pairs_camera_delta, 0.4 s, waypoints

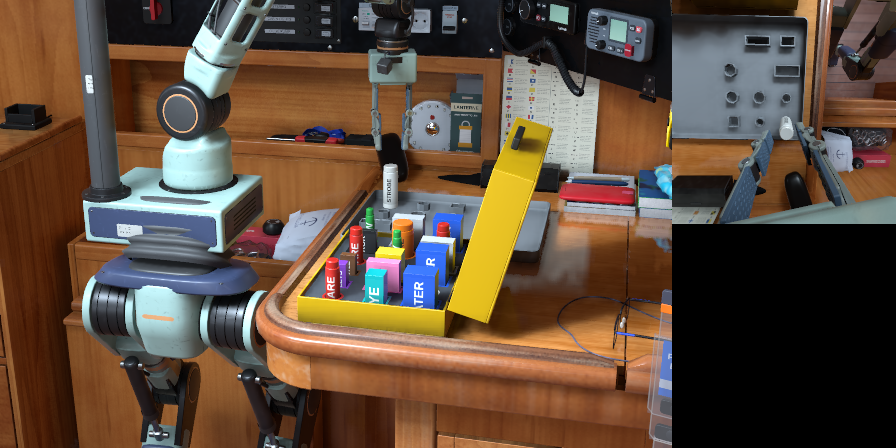R 115 -177 2146, 1 94 33, -100 1 -1, 41. Base. Camera 720, -1 -94 -34

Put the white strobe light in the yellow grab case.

position x=+0 y=+21 z=+25 rotation rx=+0.2 ry=+1.1 rz=-0.1
